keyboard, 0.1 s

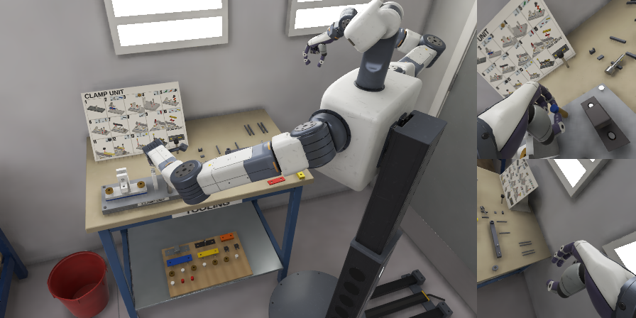R 331 629 1426, 0 100 1, -85 0 53, 36, tips 15 21 124, 24 72 125, 6 72 125, -10 40 66, -22 39 59. L -288 956 1085, 5 100 4, 31 2 -95, 4, tips 18 -33 106, 18 -59 108, 6 -45 63, -10 -43 56, -22 -42 50. Base. Camera 1015, 1 63 77, 100 -2 0

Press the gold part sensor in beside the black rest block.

L> f2 x4
